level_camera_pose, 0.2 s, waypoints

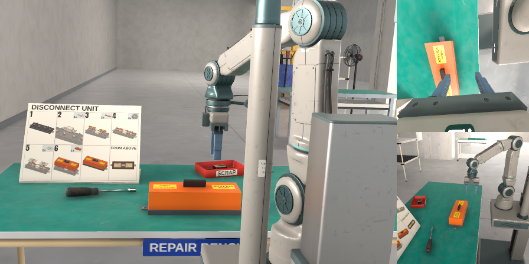R 60 288 1223, -1 100 0, 8 0 -100, 60. Base. Camera 1339, 1 18 98, 100 -4 0
R515572556499600500508500400060 B500500500

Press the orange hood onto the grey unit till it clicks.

done
